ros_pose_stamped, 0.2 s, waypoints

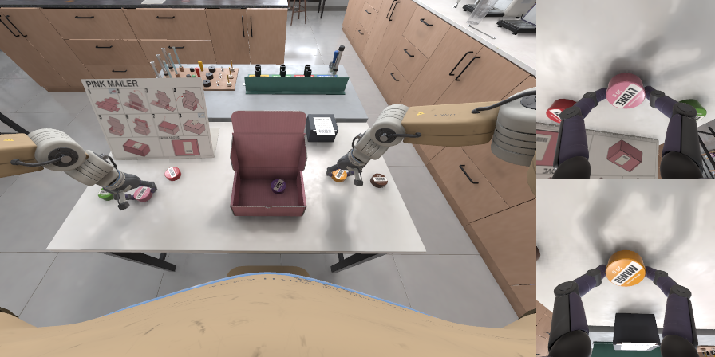R 497 -278 19, 26 0 -97, -1 100 0, 49, tips 0 -33 146, 0 32 146. L 408 460 19, 23 11 -97, -43 90 0, 49, tips 0 33 146, 0 -32 146. Base. Head 0 56. Camera 92 1 592, 56 0 -83, 0 -100 0
right_pose: {position: {x: 0.4969, y: -0.2784, z: 0.0193}, orientation: {x: -0.004, y: 0.991, z: -0.001, w: 0.130}}
right_gripper: {position: 0.0487}
right_thumb: {thumb_x: 0.0000, thumb_y: -0.0332, thumb_z: 0.1457}
right_index: {index_x: 0.0000, index_y: 0.0321, index_z: 0.1464}
left_pose: {position: {x: 0.4083, y: 0.4601, z: 0.0187}, orientation: {x: -0.218, y: 0.967, z: 0.030, w: 0.126}}
left_gripper: {position: 0.0487}
left_thumb: {thumb_x: 0.0000, thumb_y: 0.0333, thumb_z: 0.1460}
left_index: {index_x: 0.0000, index_y: -0.0320, index_z: 0.1463}
base: {forward: 0.0000, left: 0.0000, turn_left: 0.000}
head: {pan: 0.002, tilt: 0.976}

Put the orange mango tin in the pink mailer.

right_pose: {position: {x: 0.4955, y: -0.2786, z: 0.0428}, orientation: {x: -0.004, y: 0.992, z: -0.001, w: 0.130}}
right_gripper: {position: 0.0343}
right_thumb: {thumb_x: 0.0000, thumb_y: -0.0207, thumb_z: 0.1428}
right_index: {index_x: 0.0000, index_y: 0.0159, index_z: 0.1425}
left_pose: {position: {x: 0.4078, y: 0.4590, z: 0.0427}, orientation: {x: -0.218, y: 0.967, z: 0.030, w: 0.126}}
left_gripper: {position: 0.0337}
left_thumb: {thumb_x: 0.0000, thumb_y: 0.0210, thumb_z: 0.1438}
left_index: {index_x: 0.0000, index_y: -0.0156, index_z: 0.1424}
base: {forward: 0.0000, left: 0.0001, turn_left: 0.000}
head: {pan: 0.002, tilt: 0.975}
